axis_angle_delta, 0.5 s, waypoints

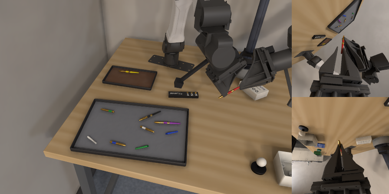R 333 -34 922, -26 53 -81, -80 -59 -14, 5. L 293 16 937, 40 -84 -37, 66 -2 75, 16. Camera 958 12 1398, -69 -33 -64, -43 90 0

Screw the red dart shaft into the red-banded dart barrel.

right gripper: 0.1
left position: -0.3 -0.2 0.2; rotation: -0.52 0.70 0.50 62.2
